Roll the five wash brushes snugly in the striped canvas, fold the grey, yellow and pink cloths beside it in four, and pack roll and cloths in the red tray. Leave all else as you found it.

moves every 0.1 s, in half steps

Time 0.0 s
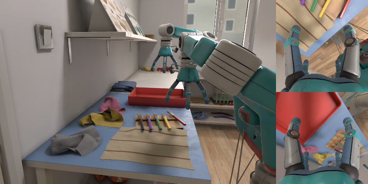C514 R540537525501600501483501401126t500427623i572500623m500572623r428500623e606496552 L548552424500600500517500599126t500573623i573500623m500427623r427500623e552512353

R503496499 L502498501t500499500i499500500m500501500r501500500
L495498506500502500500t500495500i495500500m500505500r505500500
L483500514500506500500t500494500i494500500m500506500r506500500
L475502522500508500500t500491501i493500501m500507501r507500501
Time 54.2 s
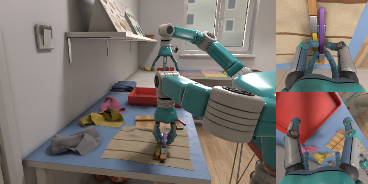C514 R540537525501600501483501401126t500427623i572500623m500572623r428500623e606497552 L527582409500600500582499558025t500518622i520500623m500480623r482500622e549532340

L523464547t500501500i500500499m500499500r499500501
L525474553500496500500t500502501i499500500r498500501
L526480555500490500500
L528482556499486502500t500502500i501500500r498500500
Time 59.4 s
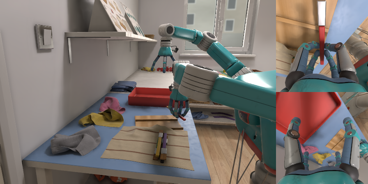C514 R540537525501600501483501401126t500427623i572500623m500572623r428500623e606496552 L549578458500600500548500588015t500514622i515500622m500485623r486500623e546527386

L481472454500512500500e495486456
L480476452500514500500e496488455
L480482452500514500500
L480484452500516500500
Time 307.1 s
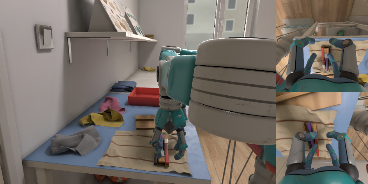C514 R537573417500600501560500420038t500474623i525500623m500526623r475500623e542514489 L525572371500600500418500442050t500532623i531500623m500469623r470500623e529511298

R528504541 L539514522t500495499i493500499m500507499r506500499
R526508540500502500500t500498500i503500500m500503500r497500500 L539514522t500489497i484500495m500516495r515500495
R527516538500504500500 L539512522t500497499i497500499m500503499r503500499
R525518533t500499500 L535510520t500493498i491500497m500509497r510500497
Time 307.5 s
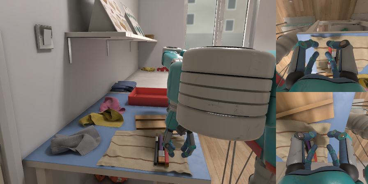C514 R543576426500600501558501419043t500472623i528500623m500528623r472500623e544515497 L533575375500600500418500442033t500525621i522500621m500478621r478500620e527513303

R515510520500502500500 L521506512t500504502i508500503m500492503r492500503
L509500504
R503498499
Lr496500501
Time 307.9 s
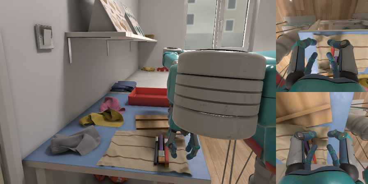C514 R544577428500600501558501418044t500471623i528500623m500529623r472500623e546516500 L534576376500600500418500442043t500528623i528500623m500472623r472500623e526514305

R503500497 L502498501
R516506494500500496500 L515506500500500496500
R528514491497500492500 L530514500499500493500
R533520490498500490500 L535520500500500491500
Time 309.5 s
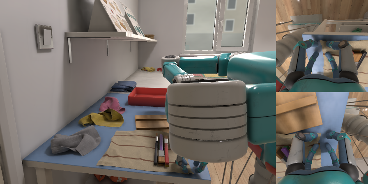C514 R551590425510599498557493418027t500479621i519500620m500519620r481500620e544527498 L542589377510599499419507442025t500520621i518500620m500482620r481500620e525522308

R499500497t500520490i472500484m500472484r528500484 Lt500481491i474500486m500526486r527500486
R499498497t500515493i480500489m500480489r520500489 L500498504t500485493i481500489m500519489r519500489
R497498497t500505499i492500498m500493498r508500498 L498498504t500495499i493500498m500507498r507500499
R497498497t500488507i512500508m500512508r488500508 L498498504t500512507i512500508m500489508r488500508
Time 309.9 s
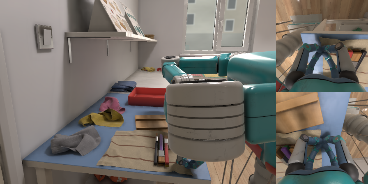C514 R551591424511599498557492418003t500491616i506500616m500507615r494500616e544527497 L542589378510599499419507442003t500509617i506500615m500493616r494500615e524523308

R497498497t500493505i505500505m500505505r495500505 L498498504t500510507i513500509m500488508r487500509
Rt500491505i509500505m500509506r492500505 L498498504t500506504i507500505m500494504r492500505
R499498497t500503500i495500499m500496499r505500499 L498498504t500502502i504500503m500496503r496500503
R497500497t500512494i483500490m500484491r517500490 L498500504t500497499i493500497m500507497r507500497
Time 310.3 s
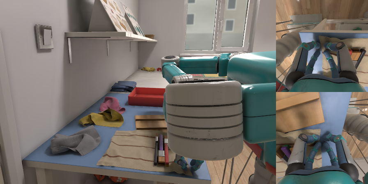C514 R550591423511599498557492418014t500485621i511500620m500512620r489500620e544527497 L541589379510599499419507442019t500516622i515500622m500484622r485500622e524523309

R496500498t500518490i475500483m500475483r525500483 L498500504t500489494i482500490m500519490r518500490
R496500498t500515491i479500485 L498500504t500482489i472500481m500528481r527500482
R497498497t500508496i485500491m500484490r515500491 L500500504i478500485m500523485r522500485
R497498497t500493506i508500507m500507506r492500507 Lt500489494m500519487r517500488
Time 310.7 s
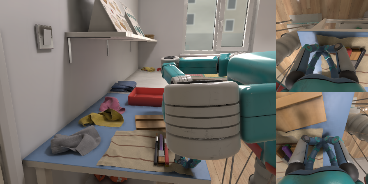C514 R549591423511599498557492418002t500492618i505500617m500507618r495500617e544528496 L541590380510599499419507442001t500508617i505500617m500494618r495500617e524523310

R499498497t500495505i506500506m500505505r494500506 L499498502i483500488
R499498497t500497504m500503504 L498498504r517500488
R497500497t500497502i502500501m500501501r498500501 L498498504t500489493i482500487m500520486r518500487
Rt500505497i487500493m500487493r511500494
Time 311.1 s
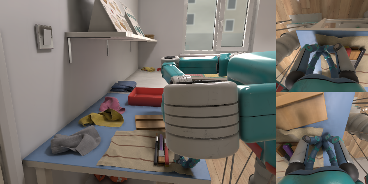C514 R548591422511599498557492418008t500490621i510500622m500511623r492500621e544528496 L540590380510599499419507442000t500507618i505500617m500494618r495500617e524523311

Rt500513492i477500484m500477484r521500485
Rt500516490i474500481m500474481r525500482 Li481500487
Ri476500482m500476482r523500482 Lr519500487
Rt500514490i477500482r523500482
L502498501t500488493i481500486m500521485
Rt500514490i477500481m500476482 Lr519500486
hold
Li480500485m500522484r520500485
Lt500487491
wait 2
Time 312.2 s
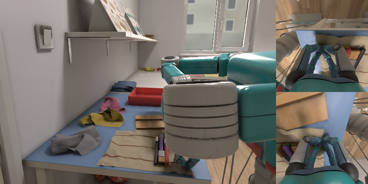C514 R548591422511599498557492418000t500493620i505500620m500507620r496500620e544528495 L540590380510599499419507442000t500507619i505500618m500494619r495500618e524523311

R500490500 L500488500499502497500
R499482502499500497500 L498480499498502495500
R497476503499500493500 L496476500497500492500
R492478503499500488500r523500482 L493478501498500490500
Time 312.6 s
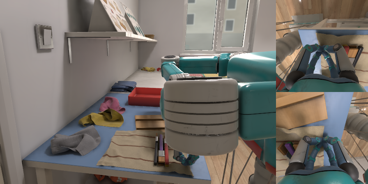C514 R548589422513599498557490418000t500493620i505500620m500507620r496500620e544527496 L540587380514599497419510443000t500507619i505500618m500494619r495500618e524522311

R493484501 L495486502499500493500t500505504i505500505m500496504r495500505
R500492500499500497500t500498504i501500503m500500503r499500504 Lt500503504i503500505m500498504r496500505
Lm500499503r498500504
R502498501t500500503i500500503m500499502r500500503 Lt500497501i498500501m500503501r502500501
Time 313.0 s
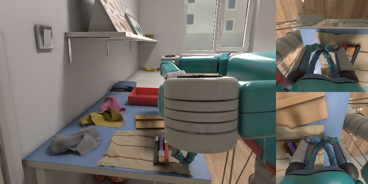C514 R547587423517599497557488419005t500491623i507500623m500509624r494500623e544526497 L539586380517598497419512443007t500510623i508500623m500490623r491500623e524522311

Rt500504500i496500500m500494499r504500500 Lt500496500i495500500m500505500r504500500
Rt500500499i502500499m500500499r497500499 Lt500499500i501500500m500500499r499500500
R502498501501500503500i502500499 L501496498m500499499
R501498503500500504500t500499499i503500499m500501499 L502496496501500503500t500502499i504500499m500497499r497500499
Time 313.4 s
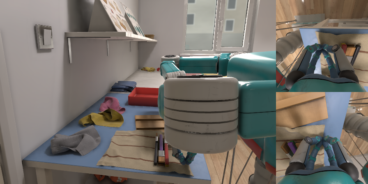C514 R547587423516599497557488419006t500490623i508500623m500509624r492500623e544526497 L539586380517598497419512443005t500509624i508500624m500491624r492500623e524522311

R503496503500500504500t500498500i504500500m500503499r496500500 L502498495502500505500t500503500i504500500m500497500r496500500
R503496503502500505500t500497500i505500500m500504499r495500500 L502498496501500507500t500503500i504500500m500497500r496500500
R503496503502500505500t500495500i505500500m500505500r495500500 L502498496501498507500t500504500i505500500m500496500r495500500
R503498503501500507500e500490500 L502498496501498507500t500504500r496500500
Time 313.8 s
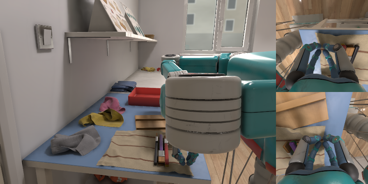C514 R547587424512599498557491418012t500487623i512500623m500512623r488500623e544525497 L539586380513599498419509442011t500513623i512500623m500488623r488500623e524521310

R503498503501500507500t500495500i505500500m500505500r495500500 L502498496501500507500t500505500i505500500m500495500r495500500
R501496503502500505500m500504500 L502496496502500505500
R501496503500500504500t500495500i506500500m500506500r494500500 L502496496502500505500t500505500i506500500m500494500r494500500
R501498503499500506500m500504500 L502498496502500505500i504500500m500496500r496500500
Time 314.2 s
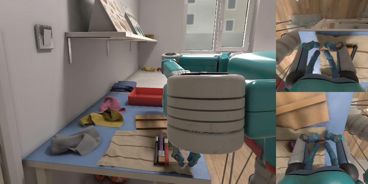C514 R547587424508600499557494418022t500482623i517500623m500517623r483500623e544524497 L539586379508600499419506442021t500518623i517500623m500483623r483500623e524520309

R503498503501500507500t500494500i506500500m500506500r494500500 L502498496501500507500t500506500i506500500m500494500r494500500
R503496503502500505500t500496500m500504500 L502498496t500503500i504500500m500496500
R503496503502500505500t500494500i506500500m500506500r494500500 L502496495500500504500t500506500i506500500m500494500r494500500
R502498505502500505500 L502496496501500507500t500503500i504500500
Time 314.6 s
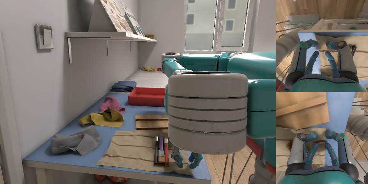C514 R547587425504600499558497418033t500477623i523500623m500523623r477500623e544523498 L539586378505600500418503442032t500523623i522500623m500478623r477500623e525520308

R502498505502500505500t500495500i506500500m500506500r494500500 L502498496501500507500t500506500i506500500m500494500r494500500
R501498503499500506500 L502498496502500505500
R502502501 L501502498
R502508501t500499500 L501508498m500498500
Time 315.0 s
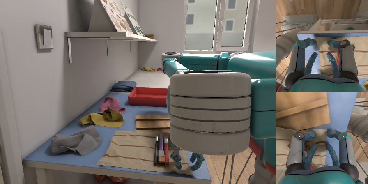C514 R547587426500600499558499418043t500472623i528500623m500528623r472500623e544523498 L538586377501600501418501442043t500528623i528500623m500472623r472500623e525520307

R500512500 L503510499
R501512498 L502510501
R503510499 L502510501
R502510501 L503510499
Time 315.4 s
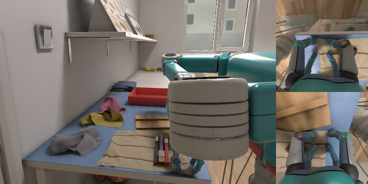C514 R547590426500600499558499418044t500472623i528500623m500528623r472500623e544525498 L539589377501600501418501442044t500529623i528500623m500471623r472500623e525522307

R500506500t500505498i493500498m500493498r506500498 L500504500t500495498i493500498m500507498r507500498
R499500497t500503500i497500500m500497500r503500500 L499500502t500497500i497500500m500503500r503500500
R497500497t500505499i492500498m500492498r508500498 L498500504t500493498i491500497m500510497r509500497
R497498497t500513495i482500492m500482492r518500492 L498498504t500486495i480500492m500520492r519500492
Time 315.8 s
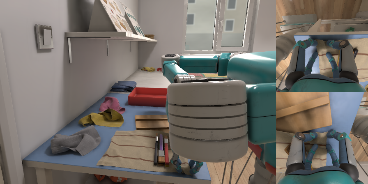C514 R546591426500600500558500418036t500476622i524500622m500524622r475500622e544525498 L538590378501600501418501442036t500525622i524500622m500476622r476500622e525522308

R497500497t500520490i471500484m500471484r529500484 L498498505t500479489i470500483m500530483r529500483
R497500497t500519490i475500485m500474485 L498498504t500482491i475500486m500525486r525500486
R499498497t500512495i484500492m500484492r516500492 L498498504t500488495i484500491m500516491r516500492
R499498497m500487494 L498498504t500495499m500515492
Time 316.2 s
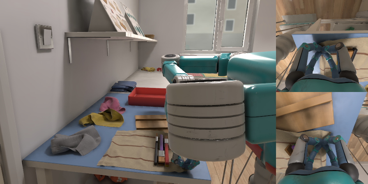C514 R546591425500600499558499418001t500493614i505500614m500507615r493500614e544526497 L538590379501600501418501442001t500506614i509500616m500491616r491500616e524523308

R497498497t500505499i489500495m500486493r513500494 L498498504t500496500i483500491m500516491r516500492
R497498497t500507497i487500493m500485491r515500492 L498498504t500496499i482500489m500517489r517500490
R497498497t500508496i486500492m500484490r515500491 L498498504t500495498i481500488m500518488r519500489
R497498497t500509496i485500491r516500490 L500500504t500494497m500519487
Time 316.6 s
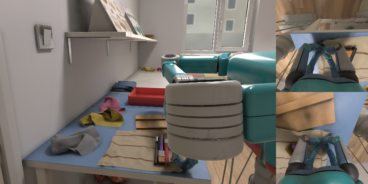C514 R545591424500600499558499418000t500493617i505500616m500507617r493500617e544526497 L537590379501600501418501442000t500504615i509500618m500491618r491500617e524523309

R497498497t500509495i485500490m500482489r517500489 L498500504i480500487m500520487r520500488
Rt500510494i484500489m500482488 L498498504t500493496m500520486r520500487
R496500498t500511493m500481487r518500487 L498498504i479500486m500521486r521500487
R496500498i483500488 L498498504m500521485r521500486
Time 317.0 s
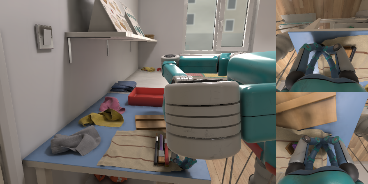C514 R544592424500600499558499418000t500493618i505500617m500507618r494500618e544526496 L536590380501600501418501442000t500504616i509500619m500492619r491500619e524523310

R497498497 L498498504t500493496i478500485
R499498497r519500487 Li478500484m500522484r522500485
Rm500481486 L501500503
Rt500511493 Lt500493496
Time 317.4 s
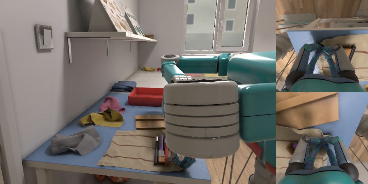C514 R543592423500600499558499418000t500494618i505500617m500507618r494500618e544526496 L536590381501600501418501442000t500503616i508500620m500492619r491500619e524523310

Rm500480486 Li477500484
Ri482500487 Lr523500484
Rt500512493r519500486
Lt500492495i477500483m500523483r523500483
hold
Rt500512492m500479485
Ri481500486r520500485
Lr524500482
hold
Rm500479484
Rt500513491
hold
R500498500501500498500 L501498498
R500492500501500494500 L498492499497500497500
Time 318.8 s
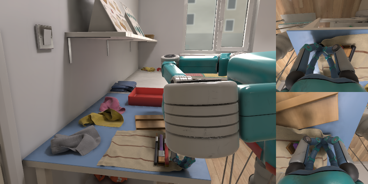C514 R543592423501600500558499418000t500494619i505500618m500506619r494500619e543526496 L536590381501600501418501442000t500502616i508500620m500492620r491500620e524523310

R498482499500500489500 L495484498496500489500
R493476501497500481500 L491480500495500482500i476500483
R490476502495500478500t500513491 L491478500495500478500
R493484501496500485500t500495504i506500505m500508504r492500504 L495484502498500484500
